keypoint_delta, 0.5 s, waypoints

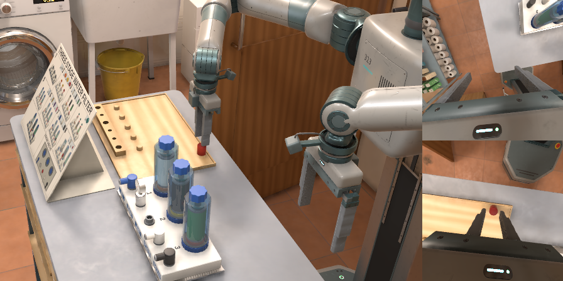R 35 1043 1530, 0 100 0, 39 0 -92, 40. L 265 803 902, 0 100 0, -34 0 94, 128. Base. Camera 1110, 3 57 82, 100 -6 0

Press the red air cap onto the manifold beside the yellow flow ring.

R500511498500501498500500498 L501500500499500500499500500 B500500500
